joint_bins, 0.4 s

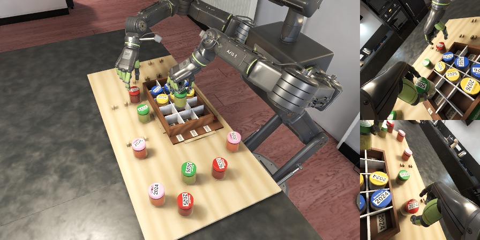R joints 115 49 -112 85 116 -53 -17, 568 -223 112, 0 0 -100, 70 71 0, 38, tips 15 10 124, 15 83 126, 6 44 74, -10 40 66, -22 39 60. L joints 121 21 -96 108 84 -73 72, 442 -24 174, 0 0 -100, -94 33 0, 25, tips 15 -19 124, 15 -74 125, 6 -45 63, -11 -43 56, -22 -42 51. Torso joints 374. Base. Camera 741 654 759, -29 -65 -70, -92 40 0

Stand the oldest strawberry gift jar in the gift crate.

128 128 128 128 128 128 128 102 128 128 128 128 128 128 128 128 128 128 128 128 128 128 128 125 110 129 130 122 126 148 27 128 128 128 128 128 128 128 128 128 128 128 128 128 128 128 128 128 128 128
